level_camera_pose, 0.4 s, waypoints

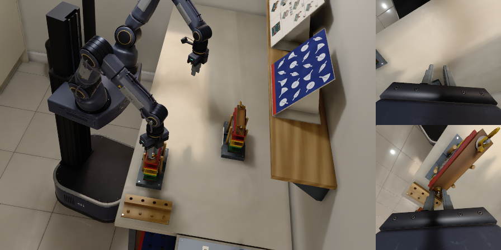R 26 1336 1091, 0 100 0, 79 0 61, 18. L 203 1293 1591, 0 100 0, 60 0 80, 24. Base. Camera 1535, 9 72 68, 99 -13 0
R506834523500600500579500561018 L551823648500600500560500580024 B500500500

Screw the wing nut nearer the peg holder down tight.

R506831523500600500535500594026
